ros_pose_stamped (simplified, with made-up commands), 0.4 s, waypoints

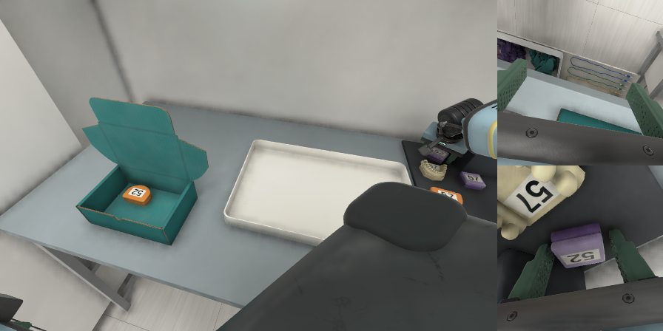R 238 -887 880, 1 -50 -87, 100 4 -1, 63. L 362 133 985, 1 -25 -97, 77 62 -15, 110. Base. Head -37 44. Camera 155 -49 1367, 58 -43 -69, -60 -80 0
right_pose: {position: {x: 0.2379, y: -0.8866, z: 0.8802}, orientation: {x: 0.670, y: 0.697, z: -0.181, w: 0.181}}
right_gripper: {position: 0.0625}
left_pose: {position: {x: 0.3619, y: 0.1329, z: 0.9851}, orientation: {x: 0.423, y: 0.897, z: -0.110, w: 0.059}}
left_gripper: {position: 0.1100}
base: {forward: 0.0000, left: 0.0000, turn_left: 0.000}
head: {pan: -0.642, tilt: 0.759}

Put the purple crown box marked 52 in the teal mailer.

right_pose: {position: {x: 0.2383, y: -0.8868, z: 0.8805}, orientation: {x: 0.666, y: 0.700, z: -0.180, w: 0.182}}
right_gripper: {position: 0.0575}
left_pose: {position: {x: 0.3620, y: 0.1327, z: 0.9850}, orientation: {x: 0.423, y: 0.897, z: -0.110, w: 0.060}}
base: {forward: 0.0001, left: 0.0003, turn_left: 0.000}
head: {pan: -0.640, tilt: 0.759}
